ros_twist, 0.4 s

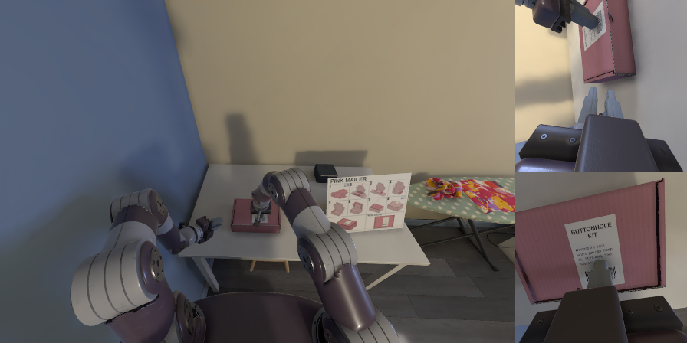R 530 -4 868, 22 1 -98, -1 -100 -1, 0. L 456 187 914, 68 -50 -54, -47 27 -84, 16. Base. Camera 24 3 1649, 73 1 -69, 2 -100 0

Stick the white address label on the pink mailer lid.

right_twist: {linear: {x: 0.002, y: -0.013, z: 0.067}, angular: {x: 0.00, y: 0.01, z: 0.00}}
right_gripper: {position: 0.040}
left_twist: {linear: {x: 0.001, y: 0.001, z: 0.000}, angular: {x: 0.00, y: 0.00, z: 0.00}}
left_gripper: {position: 0.016}
cmd_vel: {linear: {x: 0.000, y: 0.000}, angular: {z: 0.000}}
